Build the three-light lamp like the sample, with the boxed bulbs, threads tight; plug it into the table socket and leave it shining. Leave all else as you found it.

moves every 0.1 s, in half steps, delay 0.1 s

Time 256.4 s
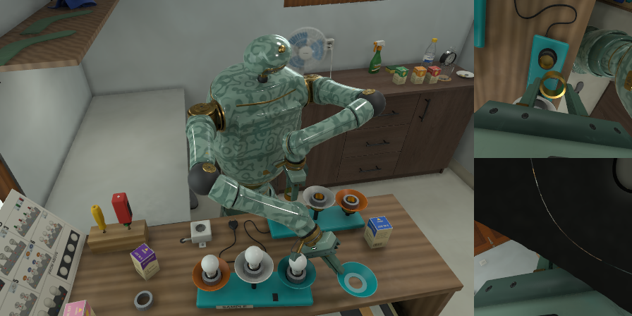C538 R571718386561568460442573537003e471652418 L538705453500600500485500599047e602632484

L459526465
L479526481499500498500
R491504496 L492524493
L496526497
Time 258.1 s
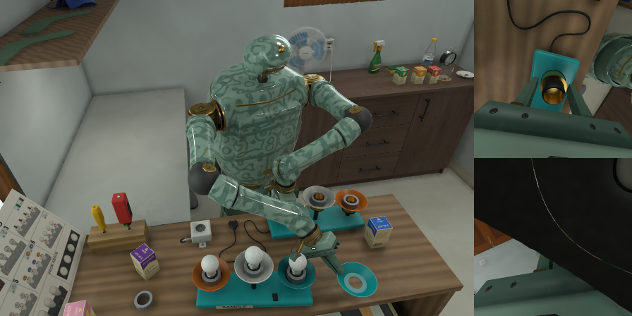C538 R570718386561569460442573537003e471651418 L533722448500600500485500599058e594643479

hold
L498474501
L498432501
L498398505
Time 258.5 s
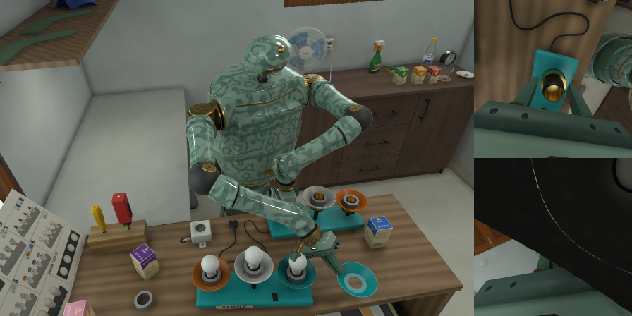C538 R570718386561569460442573537003e471651418 L533715448500600500485500599058e594639480

L500388518
R479484508499486498500 L506392538
R462446535499470498500 L509400563
R444416558500460500500 L512408581
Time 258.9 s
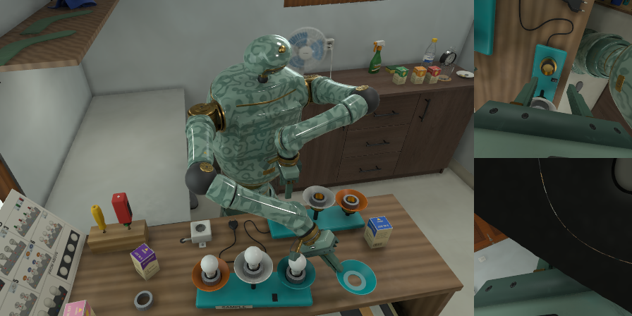C538 R567713389565568466440573531003e465647418 L534692455500600500485500599058e599624486

R445406573502460499500 L514414594
R450414577503460501500e435412522 L519428587
R448420578501460502500 L517444563
R442422579501460502500 L508464538
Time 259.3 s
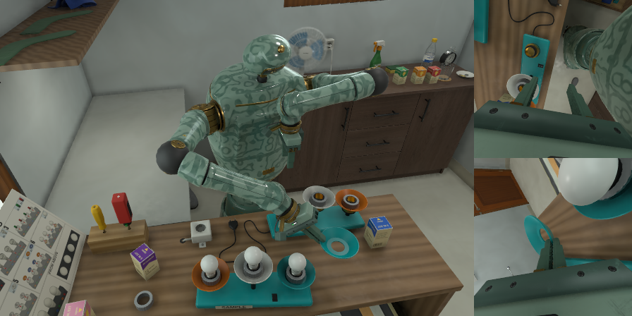C538 R555694404572568486433574512003e448630422 L538676472500600499485501599058e607614494

R437426584502460499500 L502484517
R437434588502460499500
R434442592503458501500
R430460596503458501500
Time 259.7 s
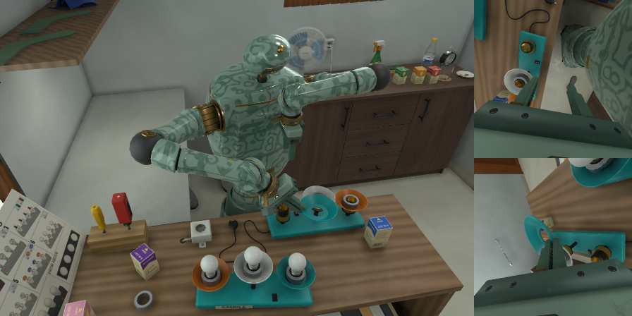C538 R540680422573568508433574492003e429630428 L538674474500600500485500599058e607613496

R426484601502458499500
R433522588502460499500
R449568567503460501500e473540509
R468586543501466502500e496532497 L500500500
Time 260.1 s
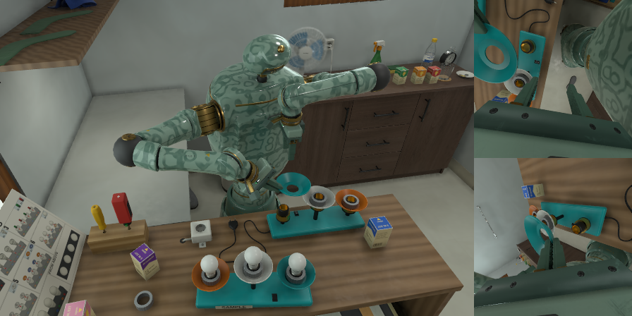C538 R526685440568567529438574473003e418638434 L538674474501600500485500599058e607613496

R486576521501476502500e508524489
R496548509501488502500e512514489
R497520504500496500500
hold
